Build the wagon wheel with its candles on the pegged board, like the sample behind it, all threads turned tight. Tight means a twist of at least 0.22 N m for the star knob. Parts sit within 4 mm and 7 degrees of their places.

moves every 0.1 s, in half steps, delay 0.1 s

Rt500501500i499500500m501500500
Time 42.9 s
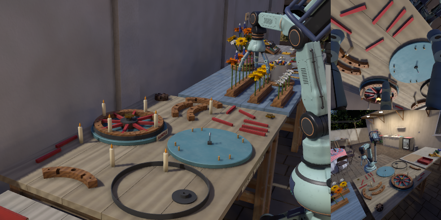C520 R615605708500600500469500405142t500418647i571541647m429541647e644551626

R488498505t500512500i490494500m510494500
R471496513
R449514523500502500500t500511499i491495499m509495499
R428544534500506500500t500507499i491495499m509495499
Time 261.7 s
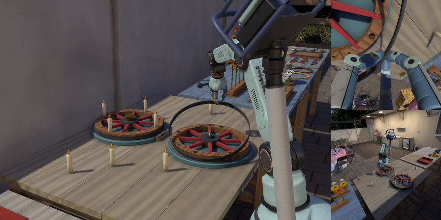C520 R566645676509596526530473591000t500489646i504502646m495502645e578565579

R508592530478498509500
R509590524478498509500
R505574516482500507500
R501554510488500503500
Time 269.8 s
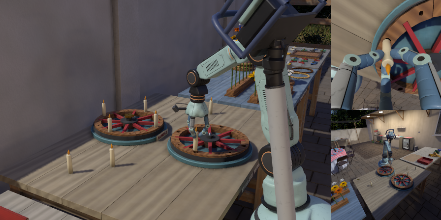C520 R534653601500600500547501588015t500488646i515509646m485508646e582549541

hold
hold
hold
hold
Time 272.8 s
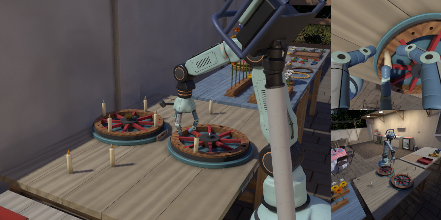C520 R513647598500600502547498588040t500472647i525514646m476514646e576552545

R378504488
R378504488
R380506488498500502500
R378506488
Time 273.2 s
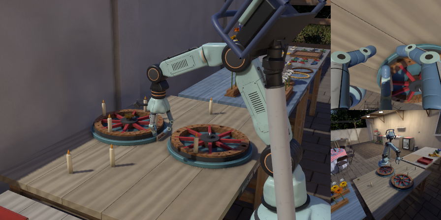C520 R487647595500600501547499588040t500472647i525514646m476514646e560560552

R378504488
R379504486498500500500
R380506488
R386508490
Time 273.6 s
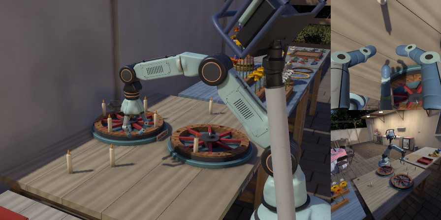C520 R464648592501600500547499588040t500472647i525514646m476514646e545571556

R396510491
R426526492
R462546496
R486536499
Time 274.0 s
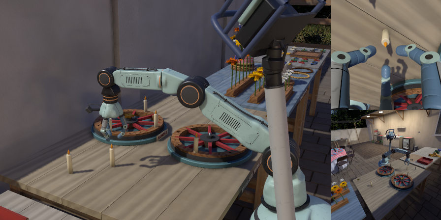C520 R445654590501600500547499588040t500472647i525514646m476514646e526594559

R496514502
hold
hold
R502528500
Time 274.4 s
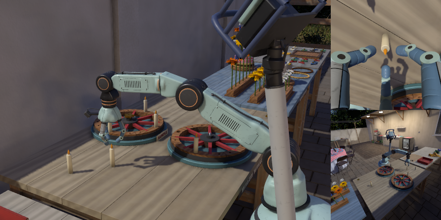C520 R444656590500600500547500588040t500472647i525514646m476514646e526595559

R504556498
R502560500
R500546500
R500526500
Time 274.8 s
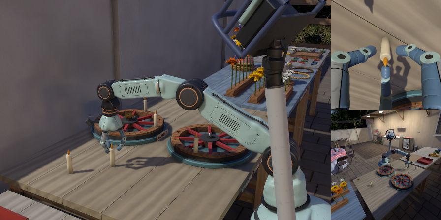C520 R445667590500600500547500588040t500472647i525514646m476514646e526595559

R500508500
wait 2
R500500500t500505500i496498500m503498500
hold
Rt500505500i496498500m503498500
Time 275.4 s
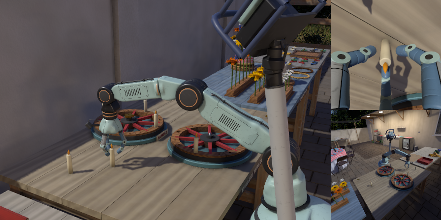C520 R445668590500600500547500588037t500474647i523513646m477513646e526595559

Rt500505500i496498500m504498500
Rt500505500i496498500
Rt500505500i496498500m504498500
Rt500505500i496497500m504498500
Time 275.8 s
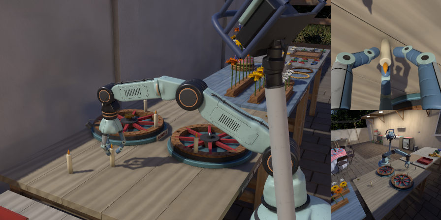C520 R445668590500600500547500588026t500481647i519511646m481511646e526595559

Rt500505500i496497500m504498500
Rt500505500i496497500m504498500
Rt500505500i496498500m504498500
Rt500502499i498499499m501499499
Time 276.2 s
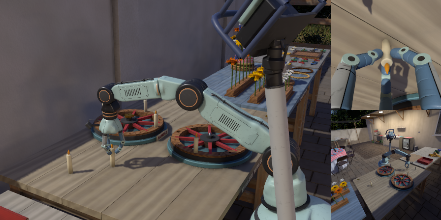C520 R445668590500600500547500588017t500486647i515509647m484510647e526595559

Rt500504497i494497497m505496497
Rt500507495i490494494m510494494
Rt500509495i489494494m511493494
R504486504
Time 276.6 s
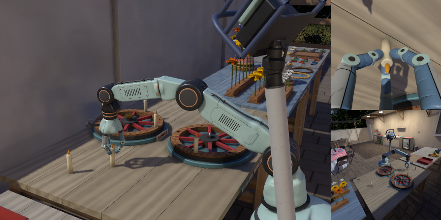C520 R445668590500600500547500588015t500487646i514508646m485509646e526595559

R511464511t500508497i490494495m510494495
R533450528
R561454553
R580466572
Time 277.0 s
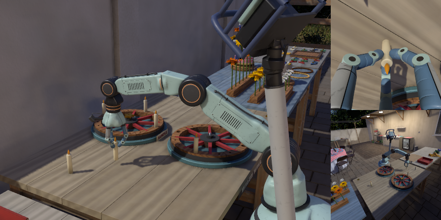C520 R452660596500600500547500588015t500487646i514508646m485509646e531588561

R588474581
R592478583
R592480583
R590482583
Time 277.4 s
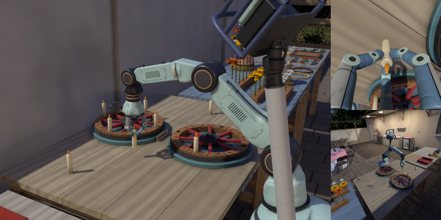C520 R472655614500600500547500588015t500487646i514508646m485509646e543578566

R590482583
R590480583
R590482581
R590480583
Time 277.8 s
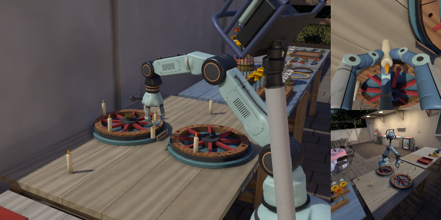C520 R491651632500600500547500588015t500487646i514508646m485509646e552574572

R592482583
R590486581
R588492579
R571508566
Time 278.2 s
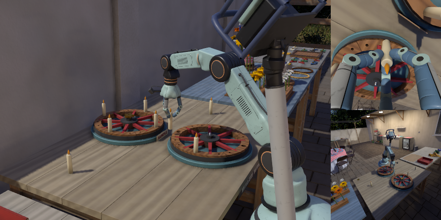C520 R511648650500600500547500588015t500487646i514508646m485509646e560574579

R546532542
R521536521
R506520506
hold
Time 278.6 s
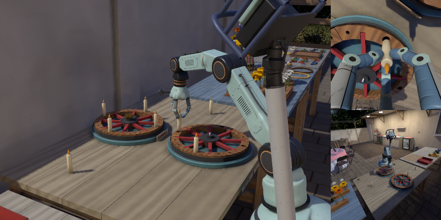C520 R517653656500600500547500588015t500487646i514508646m485509646e561576583

hold
hold
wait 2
R498504498502500502500
R496508498502500504500
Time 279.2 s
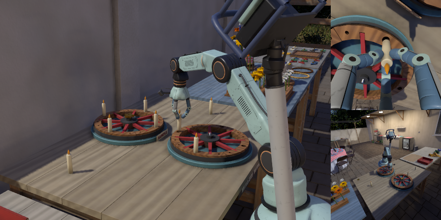C520 R517653656500600500547500588015t500487646i514508646m485509646e561575582

R498508498
R500508500
R500506500
R500506500
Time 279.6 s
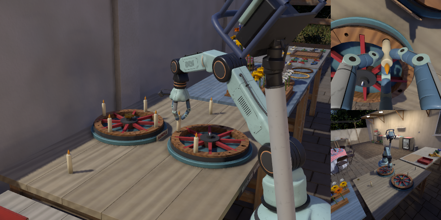C520 R516655656498600501547500588015t500487646i514508646m485509646e561575582

R500506500
R500506500
R500508500
R500510500
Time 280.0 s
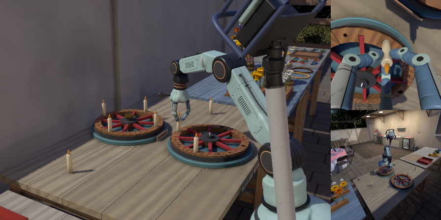C520 R517656656498600501547500588015t500487646i514508646m485509646e561575582

R500512500
R500512498
R500510498
hold
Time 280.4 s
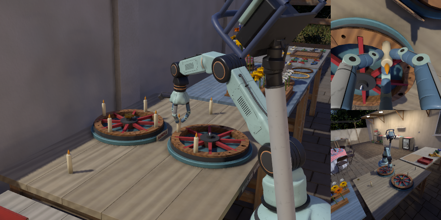C520 R517659656498600501547500588015t500487646i514508646m485509646e561576582

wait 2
Rt500505498i493497497m507496497
Rt500501499i498499499m502499499
Rt500498500i501501500m499501500
R500494500t500496500i503502500m497502500
R500472500t500491500i506503500m494503500
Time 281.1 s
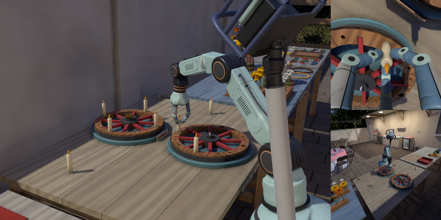C520 R516659656498600501547500588019t500485647i515509646m483510646e561575582

R504448504t500487500i511506500m489506500
R519438523502500498500i508504500m493503500
R538444546506500496500t500494500m497502500
R556474571510500495500
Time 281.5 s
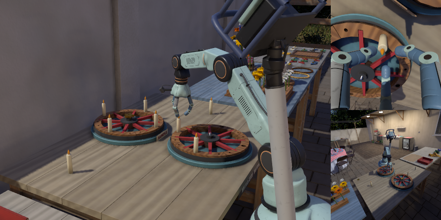C520 R521647661500600503547497588040t500472647i524514646m475514646e563575583

R570502586514500493500
R573518590517500491500
R573522590519500489500
R573524590519500487500
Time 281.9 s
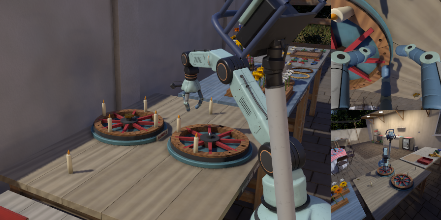C520 R536649680506599514546485587040t500472647i524514646m476514646e567580591

R575524592519502489500
R573524594519500489500
R571522590517500491500
R564520579512500493500
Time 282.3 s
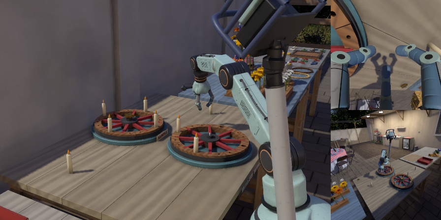C520 R552654700513596526545471585040t500472647i524514646m476514646e571590601

R555518567510500495500
R530510538
R509502513
hold
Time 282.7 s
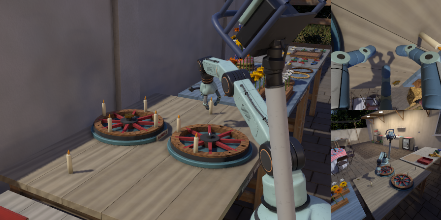C520 R560656709515594530544467583040t500472647i524514646m476514646e574597607

hold
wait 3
R498500500
hold
hold
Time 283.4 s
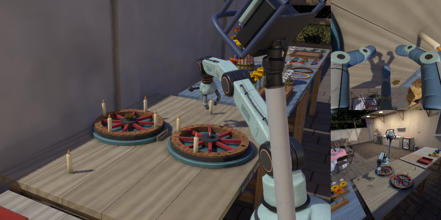C520 R559656709515594530544466583040t500472647i524514646m476514646e574597607

hold
B501499500
B502495500
R500502502 B504488500
B506482500
B508477500
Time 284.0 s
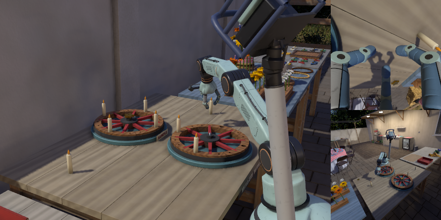C520 R560656713515594530544466583040t500472647i524514646m476514646e574597611

B510472500
B511468500
B511467500
B512465500
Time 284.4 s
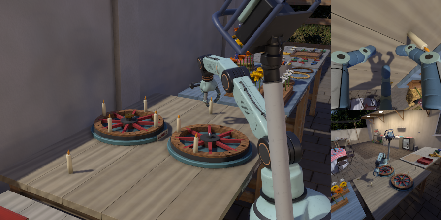C520 R562657726515594530544466583040t500472647i524514646m476514646e576597625

B512465500
B512465501
B511467501
B510470500
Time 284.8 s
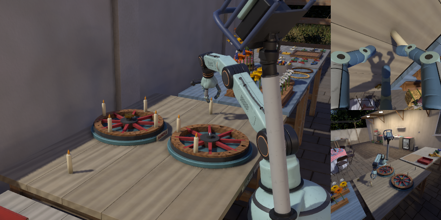C520 R564656742515594530544466583040t500472647i524514646m476514646e579597641

B509475500
B508479500
B506484500
B503490500
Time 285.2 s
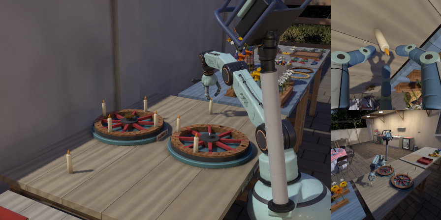C520 R566657753515594530544466583040t500472647i524514646m476514646e580597651

hold
hold
hold
hold
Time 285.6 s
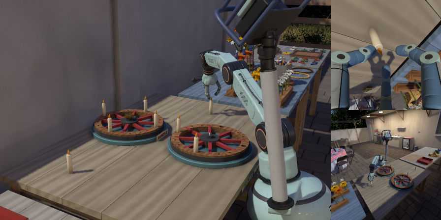C520 R566656754515594530544466583040t500472647i524514646m476514646e580597652

hold
hold
hold
R506510496488500505500
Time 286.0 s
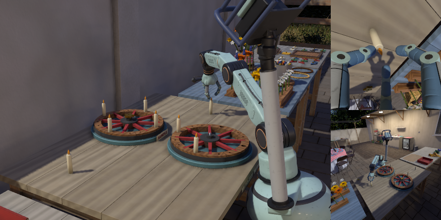C520 R566656754515594530544466583040t500472647i524514646m476514646e580597652

R511520491477502511500
R510530495477502511500
R504530498486500507500
R500532500494500504500
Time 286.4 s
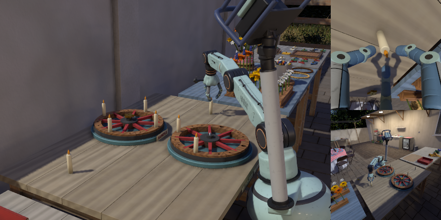C520 R567662753509598516547481587040t500472647i524514646m476514646e584611659

R500530502498500502500
R500530504
R500526504
R498514502
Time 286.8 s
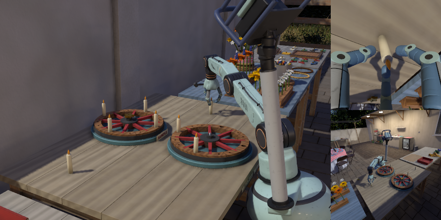C520 R567668753508598515547483587040t500472647i524514646m476514646e584613660

hold
hold
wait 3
R502500500
hold
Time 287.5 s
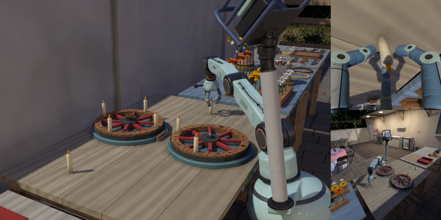C520 R567669753508598515547482587040t500472647i524514646m476514646e584613660

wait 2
Rt500505500i496498500m503498500
hold
Rt500505500
Rt500505500i496498500m503498500
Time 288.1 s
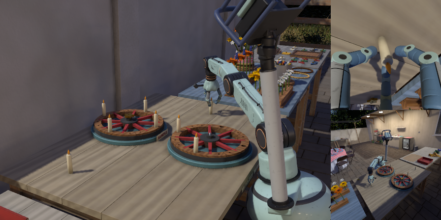C520 R567669753508598515547482587033t500476647i521512646m478513646e584613660

Rt500505500i496498500m503498500
Rt500505500i496498500m503498500
Rt500505500i496498500m503498500
Rt500505500i496498500m503498500
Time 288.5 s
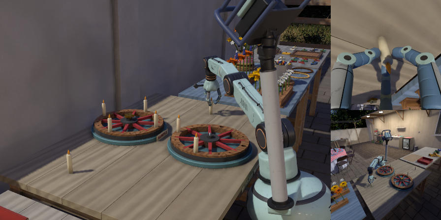C520 R567669753508598515547482587024t500482647i517510646m481511646e584613660

Rt500505500i496498500m503498500
Rt500503500i496497500m503498500
Rt500499500i501500500m503498501
Rm504498500
